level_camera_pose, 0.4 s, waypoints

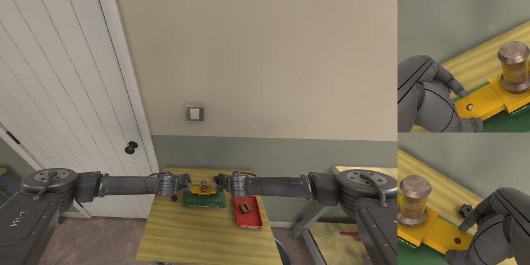R 88 600 376, -26 97 -1, 5 3 100, 16, tips 13 18 104, 12 57 105, 6 38 53, -8 36 47, -18 35 42. L -39 607 381, 36 93 -4, -5 -3 -100, 17, tips 12 -18 104, 12 -57 105, 6 -38 53, -8 -36 47, -18 -35 43. Base. Camera 672, 0 59 81, 100 0 0
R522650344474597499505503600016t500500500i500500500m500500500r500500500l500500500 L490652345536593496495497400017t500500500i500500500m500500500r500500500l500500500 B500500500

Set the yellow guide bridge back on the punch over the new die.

R522652344472596502505500600001t503523493i504479492r500499501 L490653345534594499495501400002t502476492i504522491
